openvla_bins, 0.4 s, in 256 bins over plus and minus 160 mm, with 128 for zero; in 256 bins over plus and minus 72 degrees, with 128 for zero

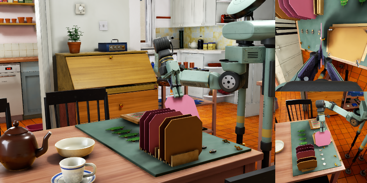R 174 13 1469, 26 93 -27, -45 36 82, 1. Base. Camera 1199, -2 -99 -16

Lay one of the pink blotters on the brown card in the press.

102 135 187 91 133 107 1 128 128 128
